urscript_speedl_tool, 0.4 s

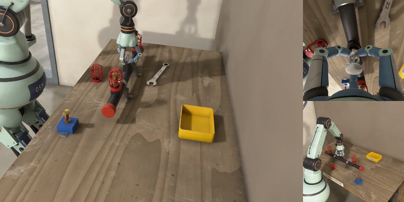R -78 552 1149, 0 100 0, 65 0 -76, 18, tips 0 -17 132, 15 10 133, -14 8 132. Base. Camera 1471, 4 55 83, 100 -7 0

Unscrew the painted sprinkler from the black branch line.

speedl(in_tool([0.001, 0.000, 0.002, 0.00, 0.00, -2.07]), a=5)
rq_move(250)
set_thumb([0.000, 0.000, 0.000])
set_index([0.000, 0.000, 0.000])
set_middle([0.000, 0.000, 0.000])
set_base([0.000, 0.000, 0.000])
